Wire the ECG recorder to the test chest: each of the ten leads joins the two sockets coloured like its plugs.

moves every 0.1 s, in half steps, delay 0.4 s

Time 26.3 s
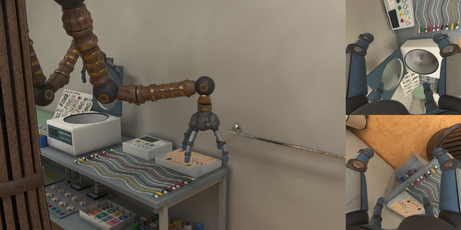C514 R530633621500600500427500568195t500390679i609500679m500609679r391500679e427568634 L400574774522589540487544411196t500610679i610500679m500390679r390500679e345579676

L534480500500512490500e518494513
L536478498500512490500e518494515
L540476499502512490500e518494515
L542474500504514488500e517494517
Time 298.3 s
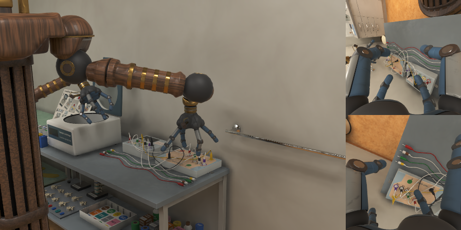C514 R518648675500600501468500595108t500430679i646500658m500557679r355500657e519558571 L399620743551571451415550483107t500569679i556500679m500443679r441500679e272605739

R484506460500562500500t500512498m500489488e486524464 Lt500487500i489500500m500512500r513500500
R486508461499558502500t500512492m500488492e487524466 Lt500487500i495500500m500506500r506500500
R485514462499554502500t500511489m500489495e486528468 Lt500487500i496500500m500504500r506500500
R487528469500546500500t500510489m500490499e484534474 Lt500497499i495500498m500505498r506500498
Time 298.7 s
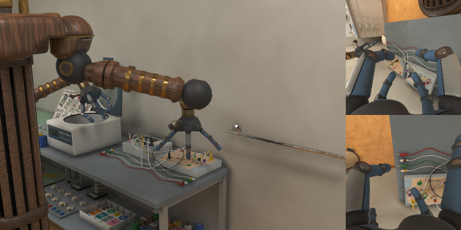C514 R515649666500600500515500599076t500445679i646500658m500541673r355500657e517562562 L399620743551571451415550483076t500554679i542500679m500458679r456500679e272605739

R490548476500534500500t500513492m500488500e483538486 Lt500490495i481500492m500519492r520500492
R493568485500522500500t500510495m500489500e485542497 Lt500496500i499500500m500501500r501500500
R496580492500512500500t500507497m500494499 Lt500490497i490500495m500511495r511500495
R498578496t500504499m500496499 Lt500504503i509500504m500491504r491500504
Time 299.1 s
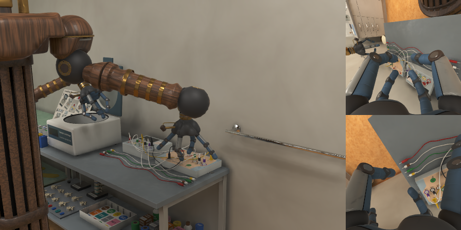C514 R512652658500600500556500583047t500461669i646500658m500528663r354500657e513568554 L399620743551571451415550483051t500537679i534500679m500467679r466500679e272605739

R498568499t500504500 Lt500501500i502500501m500497501r497500501
R497548498t500504500 Lt500503502i509500504m500491504r491500504
R497526498t500505500
R498510499t500505500 Lt500500501m500496501r496500501
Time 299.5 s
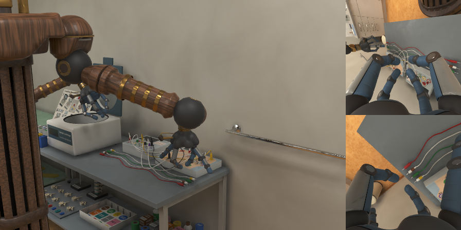C514 R511668655499600500568501574025t500473663i646500658m500517663r354500657e510578553 L399620743551571451415550483032t500529676i523500675m500477675r477500675e272605739

Rt500505500
Rt500502500
Rt500504497i498500501m500493496r502500502
Rt500502500i500500499m500500501r499500500
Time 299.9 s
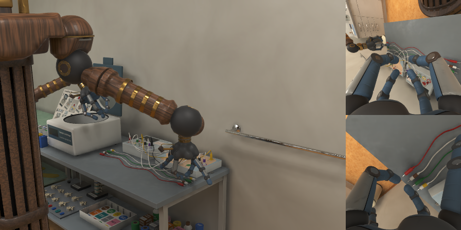C514 R511677655499600500567501574017t500479663i646500658m500516663r355500657e508582554 L399620743551571451415550483044t500533679i531500679m500469679r469500679e272605739

R498500499500502500500t500503498i499500500m500496497r501500501
R500504500500504500500t500500502i502500499m500503502r499500500
R500514500500504500500t500500501
R500526500e499508512
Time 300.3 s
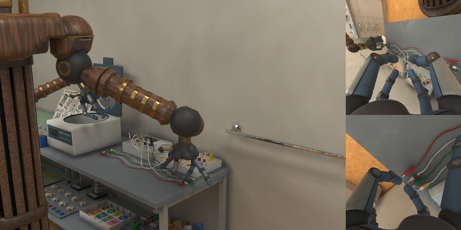C514 R511677655499600500567500574010t500483661i644500659m500513661r355500658e508582554 L399620743551571451415550483045t500532679i532500679m500468679r468500679e272605739

R498534499m500502501
R500536497
R497530498
R498516499
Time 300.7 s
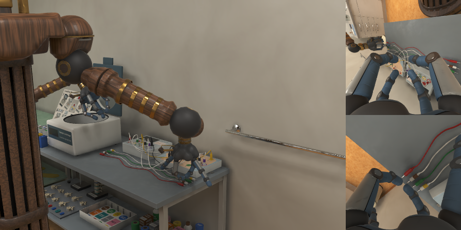C514 R511680656499600500569501572011t500484663i646500657m500514662r354500658e508583555 L399620743551571451415550483045t500532679i532500679m500468679r468500679e272605739

R501506498
hold
hold
hold
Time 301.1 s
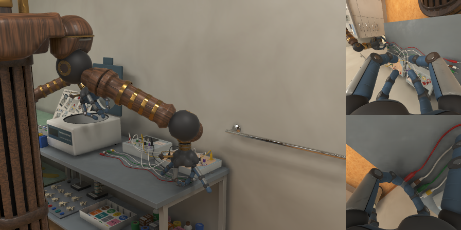C514 R511687656499600500569501572012t500484663i646500658m500516663r354500658e506587556 L399620743551571451415550483045t500532679i532500679m500468679r468500679e272605739

hold
hold
R497500500m501500500
hold
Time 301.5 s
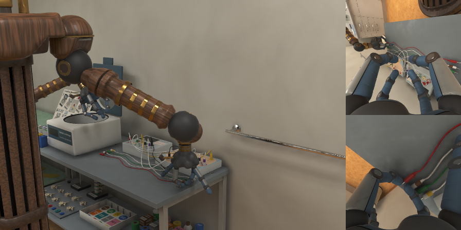C514 R511688656499600500569501572012t500484663i646500658m500516663r354500658e506587556 L399620743551571451415550483045t500532679i532500679m500468679r468500679e272605739

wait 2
Rt500505500m500496500 L503498495
L511496488
Rt500505500m500496500 L528496474
Rt500505500m500495500 L552494458
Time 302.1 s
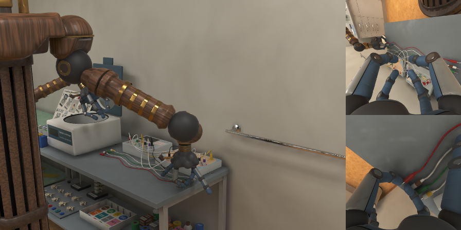C514 R511688656499600500569500572011t500484663i646500658m500515662r354500658e506587556 L399620743551571451415550483045t500532679i532500679m500468679r468500679e272605739

Rt500505500 L577490439e558504529
Rm500495500 L595488425e573502535
Rt500503497i499500501m500495496r502500502 L602488418e588504535
R498496499i497500503r505500504 L604488414e597504532
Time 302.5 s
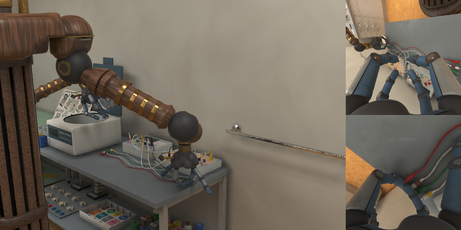C514 R511688656499600500569501572002t500490663i646500658m500511663r354500658e506587556 L404619739551571451415550483045t500532679i532500679m500468679r468500679e277606741

R498490499t500504497i496500503m500493495r506500505 L605488413e604500529
R500480497t500505497i496500504r506500505 L605488413e611498527
R500462497i495500504m500492495r508500506 L604488414e615496520
R501444498503500502500t500506496i492500506m500491494r508500506 L606486416e620492514
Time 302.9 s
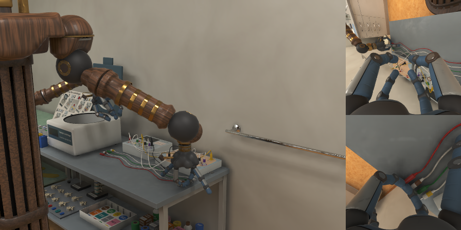C514 R511688656499600500569501572000t500492663i646500658m500508663r355500658e506587556 L425617723550571451415549484045t500532679i532500679m500468679r468500679e296606749

R505428493509500509500t500506495m500490493r507500505 L606486416e622488508
R510416485516500519500t500507495i493500505m500490492r507500504 L605488413e622486500
R520404475527500531500t500507494i493500504m500489491r505500503 L604488414500498497500e623482491
R526398470538500539500t500508493m500488490r504500502 L606488416e622480483
